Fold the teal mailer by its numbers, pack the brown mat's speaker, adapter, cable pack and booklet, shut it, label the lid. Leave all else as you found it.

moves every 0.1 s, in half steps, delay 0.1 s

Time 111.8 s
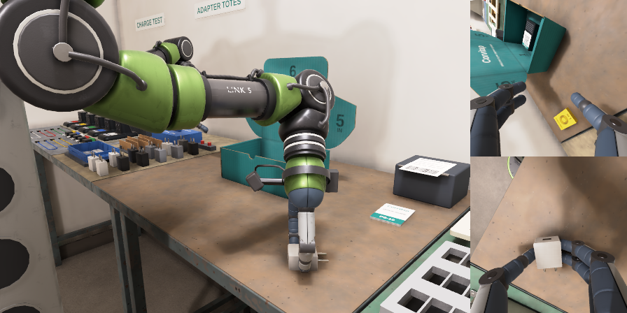C516 R526574363500600500511500599032t500475644i512524647m488524646e458500333 L484543509566571474434571526070t500544646i512457647m488457647e417505444

hold
R499494499
R499488499
R497470497504500496500
R497444497510500487500
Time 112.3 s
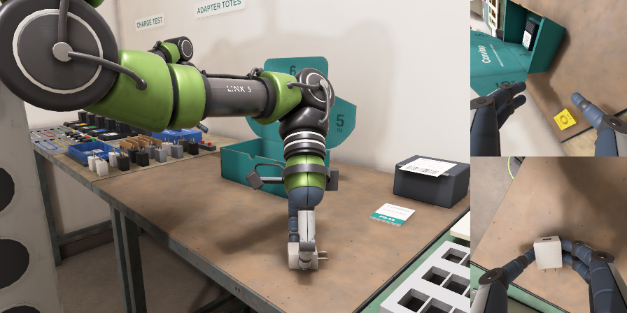C516 R526571363501600501511499599032t500475644i512524647m488524646e457500332 L484543509566571474434571526070t500544646i512457647m488457647e417505444

R496424496515500478500
R496410496517500477500
R496420496514500480500
R497446497510500487500
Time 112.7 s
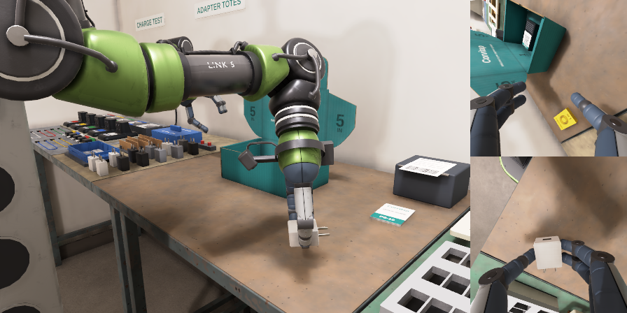C516 R525559363512599509511490599032t500475644i512524647m488524646e450496327 L484543509566571474434571526070t500544646i512457647m488457647e417505444

R499472499
hold
hold
hold
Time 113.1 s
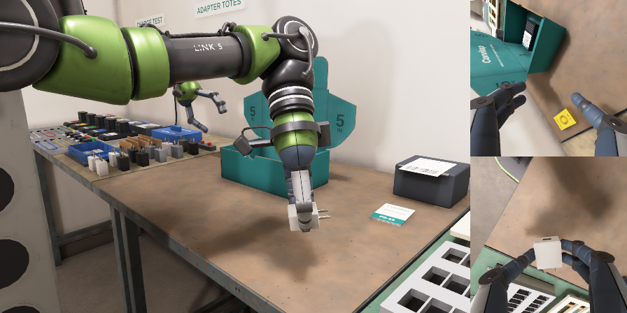C516 R525557363514598510510488599032t500475644i512524647m488524646e448495326 L484543509566571474434571526070t500544646i512457647m488457647e417505444

hold
R497460509507500490500
R495426526514498483500
R490424562518484478500
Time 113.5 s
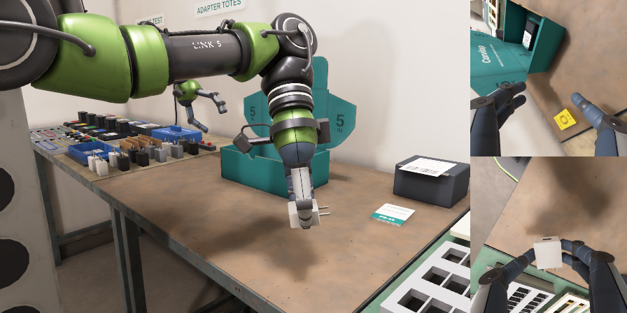C516 R525550365519597514509484598032t500475644i512524647m488524646e447494324 L484543509566571474434571526070t500544646i512457647m488457647e417505444

R485448596518466481500
R485474625511442486500
R486490639501424490500
R486496645491414495500
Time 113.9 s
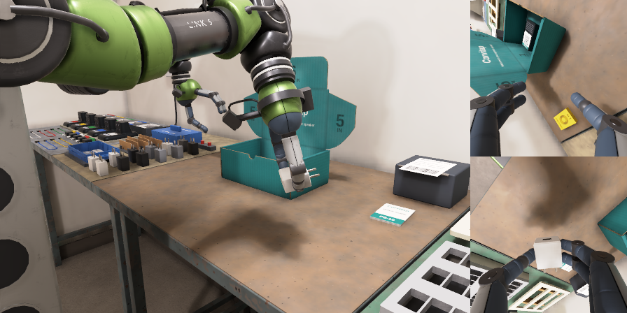C516 R524546381522595524484479597032t500475644i512524647m488524646e458495315 L484543509566571474434571527070t500544646i512457647m488457647e417505444

R484498649483408497500
R483498650476406499500
R482498649472406501500
R482496649469406501500
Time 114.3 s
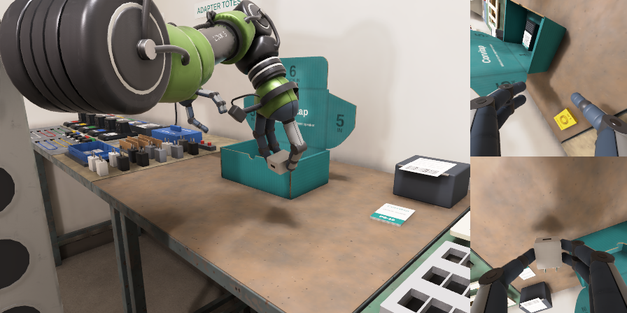C516 R522546404511597521439490579032t500475644i512524647m488524646e475502326 L484543509565571474434571526070t500544646i512457647m488457647e417505444

R483496647469406501500
R483496647473406499500
R483496647480404498500
R483496647487404499500
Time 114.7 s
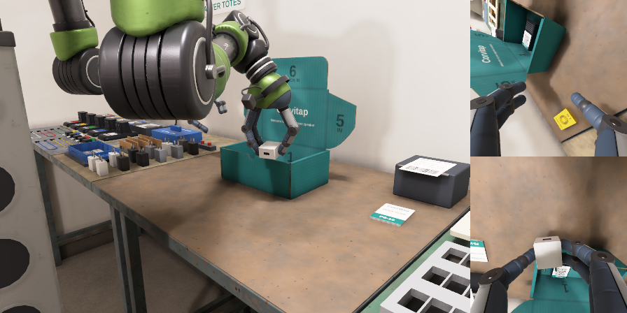C516 R519546427503600509409499541032t500475644i512524647m488524646e483505346 L484543509566571474434571526070t500544646i512457647m488457647e417505444

R484498646490404499500
R484498646493404499500
R484498646493404499500
R484504646493404499500
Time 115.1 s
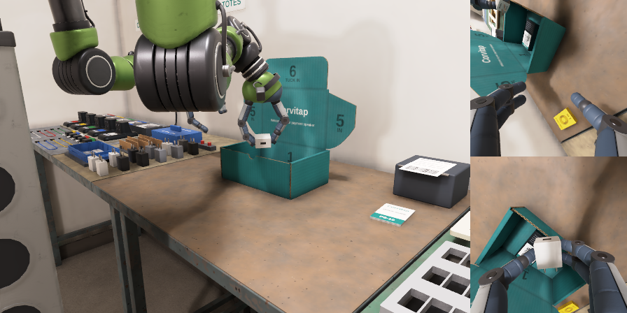C516 R517546450500600504401501490032t500475644i512524647m488524646e486505362 L484543509566571474434571526070t500544646i512457647m488457647e417505444

R486516639493408499500
R489552606496428499500
R491590569499450499500
R495622534
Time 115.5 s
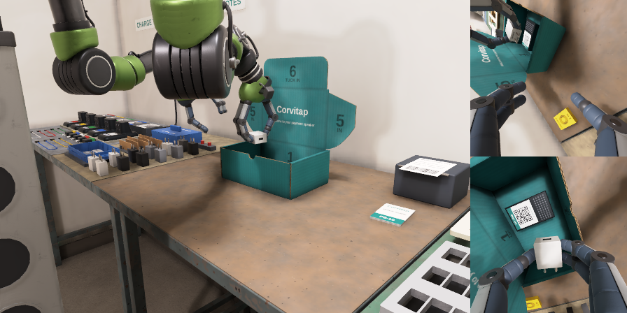C516 R515554470501600499414500448032t500475644i512524647m488524646e487502375 L484543509566571474434571526070t500544646i512457647m488457647e417505444

R497634511
R500614500
R500584494
R500548494
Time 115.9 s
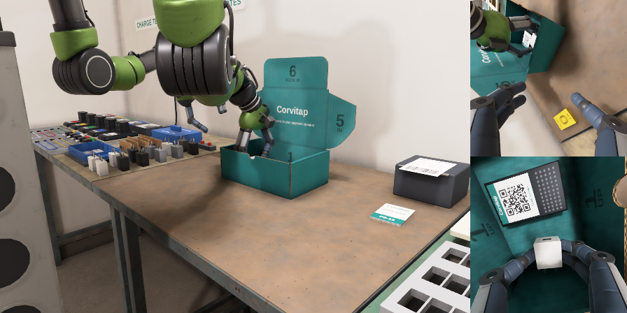C516 R515570471501600499416500446032t500475644i512524647m488524646e488502377 L484543509566571474434571526070t500544646i512457647m488457647e417505444

R500522494501500501500t500511497i500489496m500490497
Rt500504499i500496499m500497499
Rt500499500i500501500m500501500
Rt500498500i500502500m500502500
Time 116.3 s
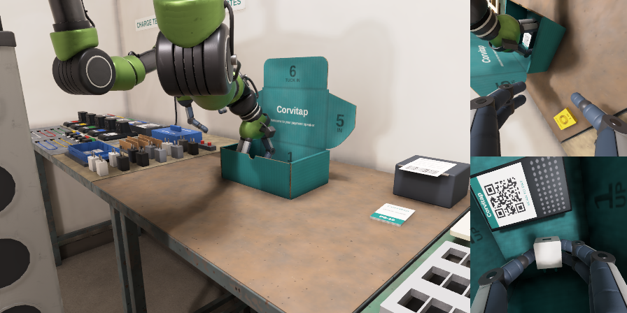C516 R515573471500600500416500445034t500474645i512524647m488525646e488502377 L484543509566571474434571526070t500544646i512457647m488457647e417505444

Rt500497500i500503500m500503500
Rt500497500i500504500m500504500
Rt500497500
Ri500504500m500503500
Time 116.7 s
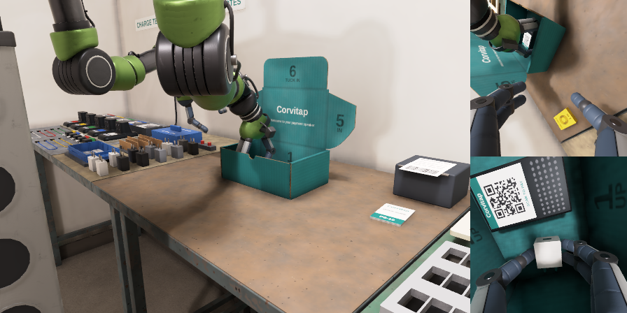C516 R515573471500600500416500445041t500471645i512528647m488528646e488502377 L484543509566571474434571526070t500544646i512457647m488457647e417505444

hold
Rt500499501
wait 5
R500498497
hold
hold
R500458497
R500418497501504501500
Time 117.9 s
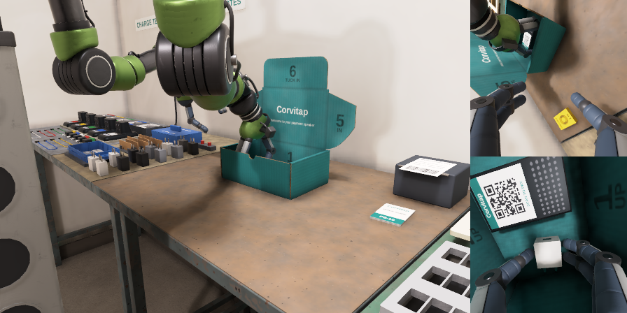C516 R515573471500600500416500446044t500469646i512531647m488530646e488502377 L484543509566571474434571526070t500544646i512457647m488457647e417505444

R500384497504520510500
R504374493507542521500t500496500i500503500m500504500
R518380476511562532500t500487500i500512500m500513500
R535398456513576538500 L503498503
